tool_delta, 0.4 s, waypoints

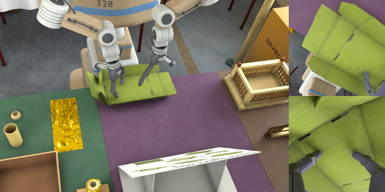R 9 1106 856, 20 98 -5, 27 0 96, 64, tips 0 -40 146, 0 40 146. L 161 1048 908, 1 100 0, -64 0 -77, 126, tips 0 101 126, 0 -103 129. Base. Camera 1123, 9 80 59, 99 -11 0

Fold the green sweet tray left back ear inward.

R501500504500500500503t500498500i500501502 L515498491500500485500t500500500i500500500 B500500500
